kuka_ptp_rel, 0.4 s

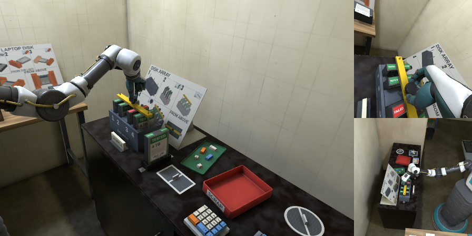R joints 55 24 60 32 -82 -27, 647 -406 198, 0 -1 -100, 96 29 0, 28, tips 15 27 124, 24 70 126, 6 69 125, -10 40 60, -22 40 54. Torso joints 381. Base. Camera -205 -880 638, 84 26 -48, 32 -94 6

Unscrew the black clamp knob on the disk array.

PTP_REL {A1 2.35, A2 0.34, A3 -3.91, A4 2.30, A5 -1.07, A6 -6.09}
GRIP(38.0)
SET_thumb({thumb_x -0.8, thumb_y -16.9, thumb_z 3.3})
SET_index({index_x 1.1, index_y 12.4, index_z 2.0})
SET_middle({middle_x -0.2, middle_y 11.7, middle_z 1.9})
SET_ring({ring_x 0.0, ring_y -0.1, ring_z 1.3})
SET_little({little_x -0.4, little_y 0.0, little_z 1.8})
